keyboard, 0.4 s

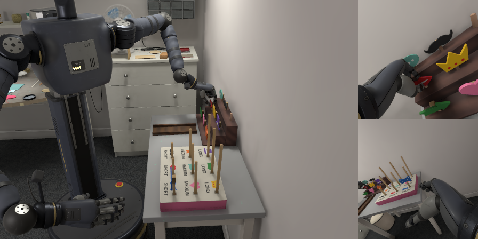R -231 593 642, 30 46 84, 95 -8 -29, 96, tips 15 -12 123, 21 106 124, 4 106 125, -13 107 122, -28 104 102. L 166 621 1391, 34 94 2, -94 34 -5, 4, tips 15 -33 124, 16 -60 125, 6 -44 67, -10 -40 59, -21 -40 54. Base. Camera 719, 0 46 89, 100 1 0

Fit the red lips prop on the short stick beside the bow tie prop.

L> a1 r24 w1 x4 middle 0 -1 -4 ring -1 -2 -3 little 0 -1 -3
